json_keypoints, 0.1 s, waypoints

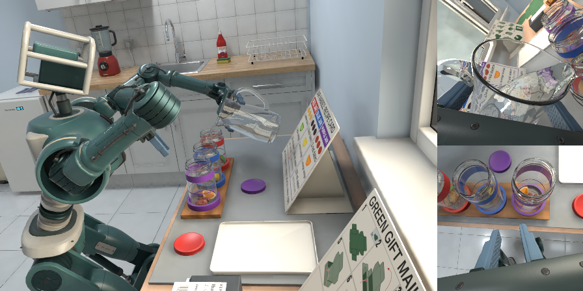R 296 -69 201, 47 -6 -88, -12 -99 0, 31. L 570 60 220, 1 -98 -21, -42 18 -89, 101. Base. Camera 265 -1125 637, 17 90 -39, 96 -24 -12
{"right": {"points": [239.6, -61.8, 307.3, 298.8, -43.9, 201.3, 292.5, -94.3, 201.5]}, "left": {"points": [568.8, 177.1, 244.8, 544.3, 70.9, 166.0, 595.7, 48.6, 273.8]}, "base": [0.0, 0.0, 0.000]}

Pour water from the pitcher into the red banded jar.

{"right": {"points": [239.0, -62.3, 307.9, 297.8, -44.4, 201.8, 291.5, -94.8, 202.0]}, "left": {"points": [567.7, 177.5, 247.2, 548.3, 68.5, 174.5, 590.1, 50.3, 276.6]}}
